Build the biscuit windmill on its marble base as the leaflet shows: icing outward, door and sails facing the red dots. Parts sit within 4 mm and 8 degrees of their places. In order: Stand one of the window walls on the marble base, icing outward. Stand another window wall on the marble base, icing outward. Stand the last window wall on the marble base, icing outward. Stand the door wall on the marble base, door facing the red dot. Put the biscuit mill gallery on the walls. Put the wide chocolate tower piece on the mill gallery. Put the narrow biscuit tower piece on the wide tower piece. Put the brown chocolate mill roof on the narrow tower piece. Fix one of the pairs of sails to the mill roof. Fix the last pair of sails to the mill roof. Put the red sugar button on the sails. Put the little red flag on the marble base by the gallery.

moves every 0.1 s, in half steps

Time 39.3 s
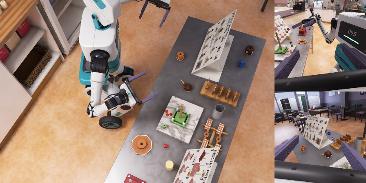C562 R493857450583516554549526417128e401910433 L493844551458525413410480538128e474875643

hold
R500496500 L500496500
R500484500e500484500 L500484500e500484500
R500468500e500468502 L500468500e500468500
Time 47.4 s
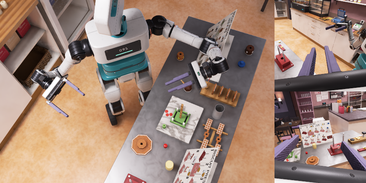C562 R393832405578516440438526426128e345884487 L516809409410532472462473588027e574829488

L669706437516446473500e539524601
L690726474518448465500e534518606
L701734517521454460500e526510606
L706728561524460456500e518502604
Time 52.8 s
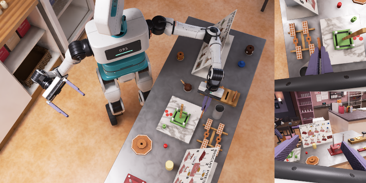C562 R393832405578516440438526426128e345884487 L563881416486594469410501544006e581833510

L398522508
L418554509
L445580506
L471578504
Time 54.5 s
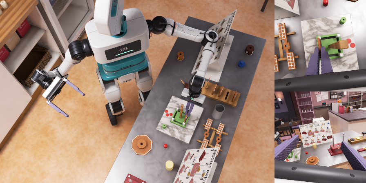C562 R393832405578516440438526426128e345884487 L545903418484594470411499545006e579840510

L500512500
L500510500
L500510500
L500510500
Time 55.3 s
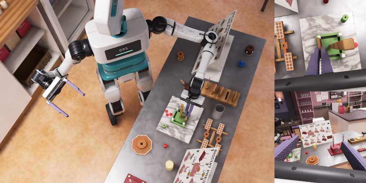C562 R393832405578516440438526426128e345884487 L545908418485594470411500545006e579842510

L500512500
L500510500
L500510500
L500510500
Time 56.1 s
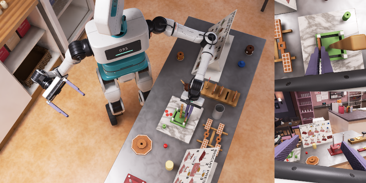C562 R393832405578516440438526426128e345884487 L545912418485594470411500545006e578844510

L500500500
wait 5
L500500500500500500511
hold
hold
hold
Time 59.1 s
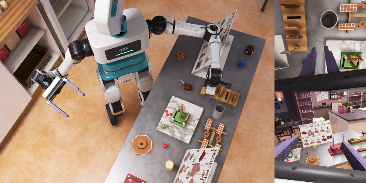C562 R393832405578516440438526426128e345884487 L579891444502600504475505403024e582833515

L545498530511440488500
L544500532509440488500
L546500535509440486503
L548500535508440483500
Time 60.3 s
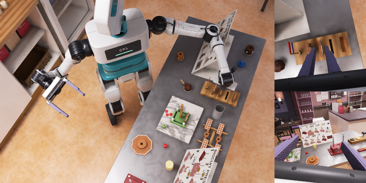C562 R393832405578516440438526426128e345884487 L604904462515594530587502451027e581836516

hold
hold
hold
L497522497500498502497
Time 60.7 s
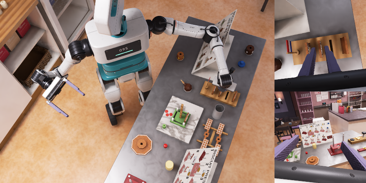C562 R393832405578516440438526426128e345884487 L604906462516594531590499456027e581836515

L493544494
L495548495
L498540498498500500500
L500522500
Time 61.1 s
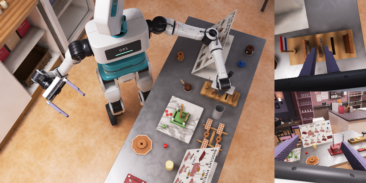C562 R393832405578516440438526426128e345884487 L603916462515594531590500457024e580840514

L500506500498500500497
hold
L500500500500500500497
hold
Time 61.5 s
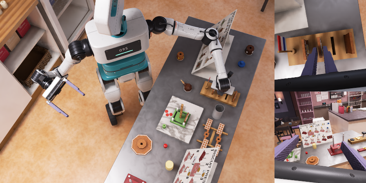C562 R393832405578516440438526426128e345884487 L603917462515594530590500457018e580840514

L500500500500500500497
hold
L500498500500500500497
hold
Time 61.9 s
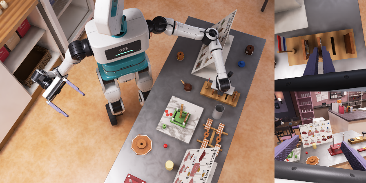C562 R393832405578516440438526426128e345884487 L603917462515594530590500457012e580840514

L500500500500500500497
hold
L500500500500500500497
hold
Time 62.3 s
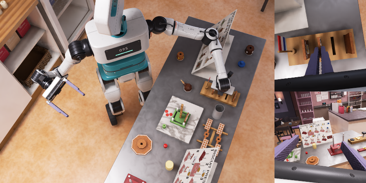C562 R393832405578516440438526426128e345884487 L603917462515594530590500457007e580840514

hold
hold
L500478500500502500500
L500456500502508502507
L498448500504528511500
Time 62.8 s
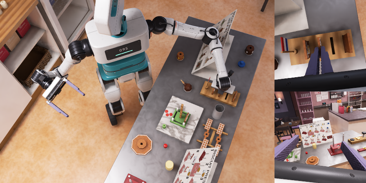C562 R393832405578516440438526426128e345884487 L603912462515594530589500454006e581838515

L496448499506546520500
L494448499507554524500
L493452496507558526500
L489456494505558526500
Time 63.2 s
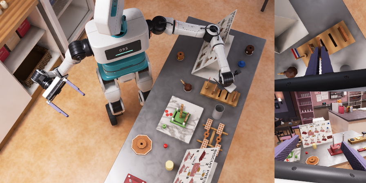C562 R393832405578516440438526426128e345884487 L602900461511595529563516424007e581834515

L486460491505558526500
L482464490503560523500
L476470489503560523500
L472480486503558523500
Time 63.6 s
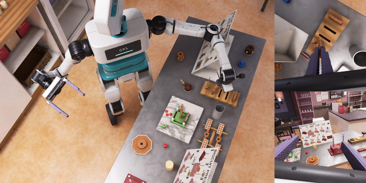C562 R393832405578516440438526426128e345884487 L598892459506596528519526405007e582832514

L467490483501558525500
L467496483501558525500
L467498483499558522500
L467498483499560522500
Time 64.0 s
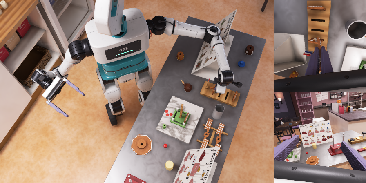C562 R393832405578516440438526426128e345884487 L591891456502596527476526407007e581832511

L467498483497560524500
L469500483497558524500
L469500483497558522500e499492487
L469498483495560521500e500484490
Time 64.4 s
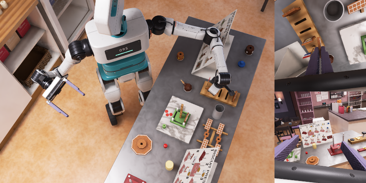C562 R393832405578516440438526426128e345884487 L583891451496597525429515431007e581832509

L469498483493560523500e500490492
L468500485493560523500
L469500483493558521500
L469500483493558521500
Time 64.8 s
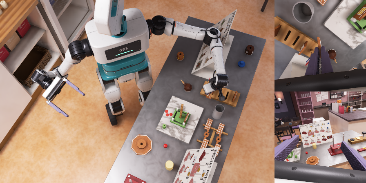C562 R393832405578516440438526426128e345884487 L576890447492597523404499471007e580831507

L469498483493560521500
L469498483491560521500
L469498483489558520500
L468500485489558522500
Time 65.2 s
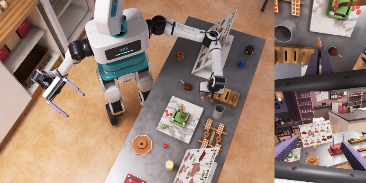C562 R393832405578516440438526426128e345884487 L569890443487597522403483517007e579832503

L468500485489560520500
L467500483487560520500
L467498483487560520500
L467498483487558520500
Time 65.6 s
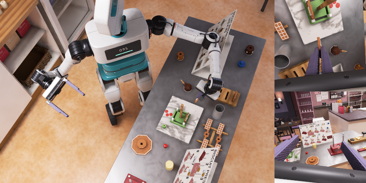C562 R393832405578516440438526426128e345884487 L562890440482596520425473560007e578833501

L467498483486558519500
L465500480484558519500
L465500480484558519500
L463498482484560517500
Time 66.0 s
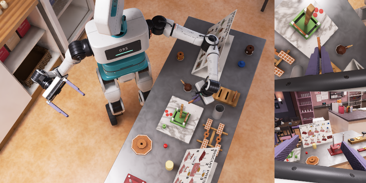C562 R393832405578516440438526426128e345884487 L555890436478596518458474587007e577835497

L462498479484560517500
L460502479482558518500
L462508479482558518500
L465522482480558516500
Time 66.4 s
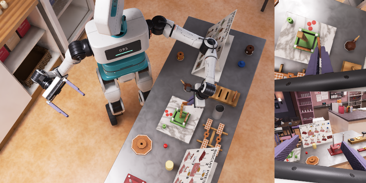C562 R393832405578516440438526426128e345884487 L546890431473595517510486598007e575837493

L470536485480554516500
L482540490485542513500
L493538494490530508500
L498526498493516503500
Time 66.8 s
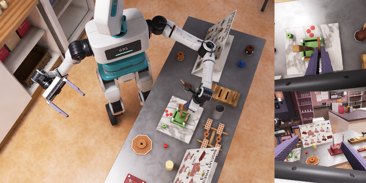C562 R393832405578516440438526426128e345884487 L541899428469594516543499590007e573841492

L500512502498504502500
hold
L500500500
hold
hold
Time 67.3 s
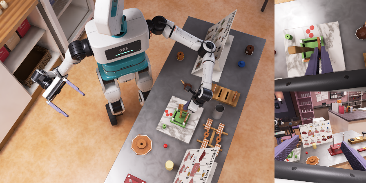C562 R393832405578516440438526426128e345884487 L541900428469594515545500589007e573842492

hold
L500504498500500498500
L500508498
L500510498500500498500
L502512500
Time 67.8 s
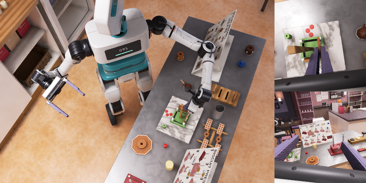C562 R393832405578516440438526426128e345884487 L541902428470594516545500589007e573842492

L500512500
L500510500
L500510500
L500510500
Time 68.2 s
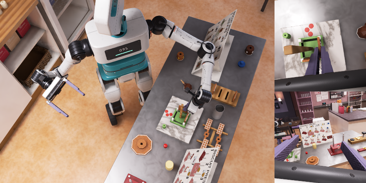C562 R393832405578516440438526426128e345884487 L542904428470594516545499589007e573843492

L500510500
L500510500
L500510500
L500510500
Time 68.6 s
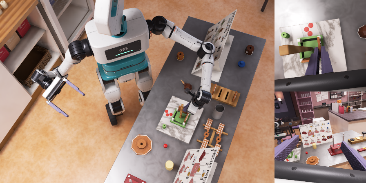C562 R393832405578516440438526426128e345884487 L542906428470594516545499589007e572844492

L500510500
L500510500
L500510500
L500510500
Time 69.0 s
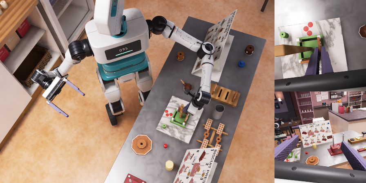C562 R393832405578516440438526426128e345884487 L542908428470594516545499589007e572844492

L500510500
L500512500
L500512500
L500510500
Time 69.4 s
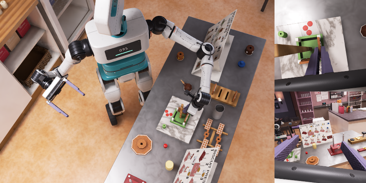C562 R393832405578516440438526426128e345884487 L541911428470594516545499589007e572845492

L500508500
L500508500
L500506500
hold
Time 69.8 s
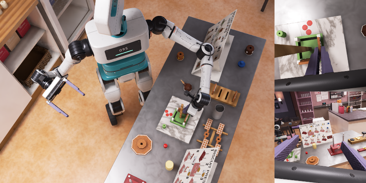C562 R393832405578516440438526426128e345884487 L541913428470594516545499589007e572846492

hold
L500502500500500500511
hold
hold
hold
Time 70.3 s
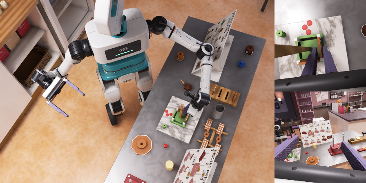C562 R393832405578516440438526426128e345884487 L542913428470594516545499589018e572846492

hold
hold
L500488500
L500468500
L502454500503490497500
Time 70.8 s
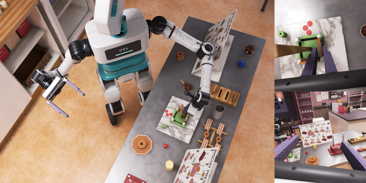C562 R393832405578516440438526426128e345884487 L541910428470594515545500589018e572845492

L503452503510472492500
L509458506515458489500
L516464510518448485500
L523474515520442484500
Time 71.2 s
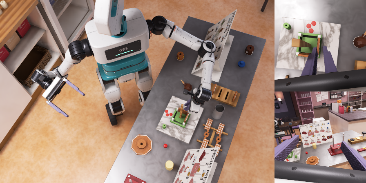C562 R393832405578516440438526426128e345884487 L544900429473595516516488598018e573841492

L526484520518440483500
L528492522518440482500
L530496521518440482500e511484517
L528500521516440483500
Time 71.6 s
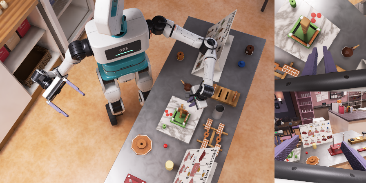C562 R393832405578516440438526426128e345884487 L550898434478596518468475591018e576838496

L528502521514440483500
L526502520514442481500
L526500520514440481500
L525500518514440481500
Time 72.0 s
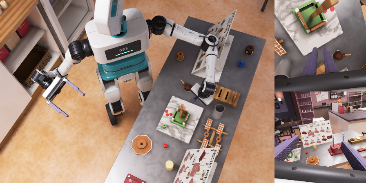C562 R393832405578516440438526426128e345884486 L556898438483596520427474564018e577837500

L525500518513440480500
L525500518513440480503
L525500518511440480500
L525502518511440480500
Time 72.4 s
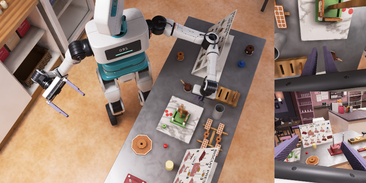C562 R393832405578516440438526426128e345884486 L561898442487597522404483521021e579836502

L525502518509440479500
L523500517509440479500
L523500517509440479500
L525500518507440479503
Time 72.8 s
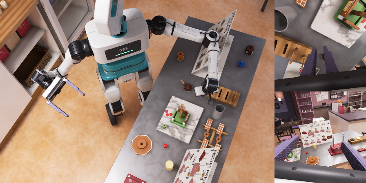C562 R393832405578516440438526426128e345884486 L567898447492597523403498474021e579835505

L525500518507440479500
L523500517507440477500
L523500517505440477500
L523500517503440478500
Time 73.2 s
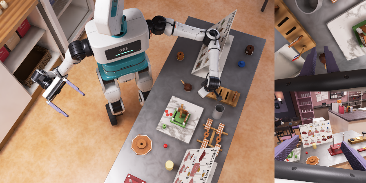C562 R393832405578516440438526426128e345884486 L572898450497597525427515434024e580834508

L525500518503440478500
L525500518503440476503
L525500518503440476500
L525500518501440478500
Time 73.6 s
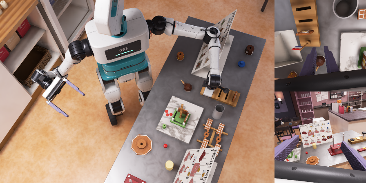C562 R393832405578516440438526426128e345884486 L577898455502596527468526409026e581834512

L527500518499440477500
L527500518499440475500
L526502520499440475500
L526502520499440475500
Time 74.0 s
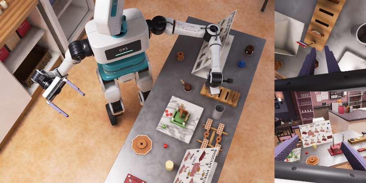C562 R393832405578516440438526426128e345884486 L583898459506596528517526405027e582833515

L528500521497440477500
L530504521497440475500
L528510521495442474500
L527518518495442474500
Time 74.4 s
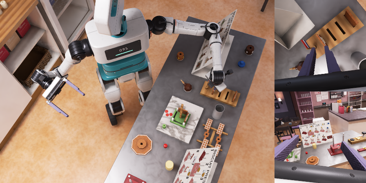C562 R393832405578516440438526426128e345884486 L590899464511595529562516423027e582833519

L521528515495442476500e501498506
L514536511495448478500
L509534506494460482500
L503526503496476489500
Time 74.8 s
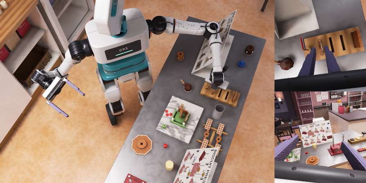C562 R393832405578516440438526426128e345884487 L593906466515594530588501453027e582834520

L500512500499490496500
hold
hold
hold
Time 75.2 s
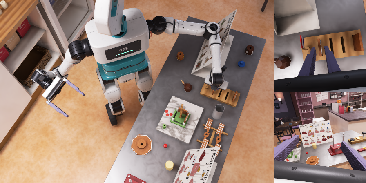C562 R393832405578516440438526426128e345884487 L593908466515594531590499457027e582834520

L500518502500500500497
L500536502
L500540502500502500500
L500534500500502500497
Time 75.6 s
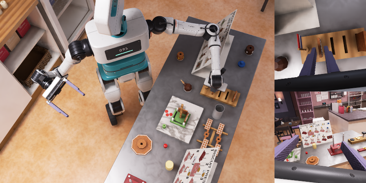C562 R393832405578516440438526426128e345884487 L593915467515594531590500456020e581836519

L500520500
hold
hold
L500500502498500500497
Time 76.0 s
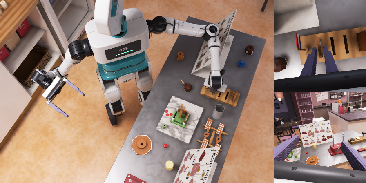C562 R393832405578516440438526426128e345884487 L593917466516594531590499456017e581837519

hold
L500500500500500500497
hold
L500500498500500500497
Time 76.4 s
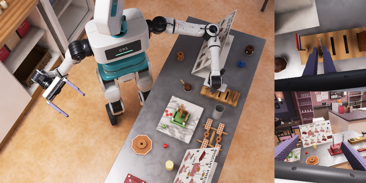C562 R393832405578516440438526426128e345884487 L593917467516594530590499456011e581837519

hold
L498500500500500500497
hold
L500500500500500500497
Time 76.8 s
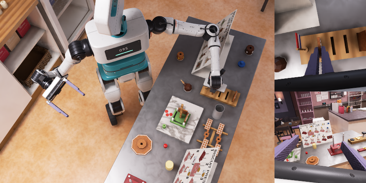C562 R393832405578516440438526426128e345884487 L593917466516594530590499456007e581837519

hold
hold
hold
L500476500
L500450500498502498507
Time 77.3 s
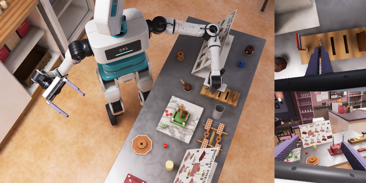C562 R393832405578516440438526426128e345884487 L593916466516594530590499456006e581836520

L503422495490510488500
L509400488482516480500
L511388480477520473500
L512386472476524468500
